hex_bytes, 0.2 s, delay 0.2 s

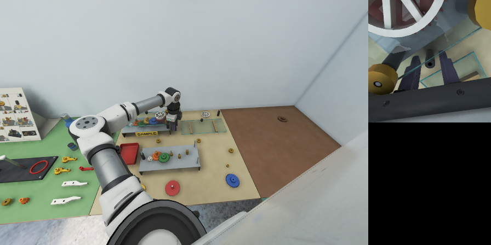R -58 557 524, 0 100 0, 30 0 95, 32. Base. Camera 594, 0 71 71, 100 0 0

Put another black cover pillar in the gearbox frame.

8007FF809800800800FFF800800800
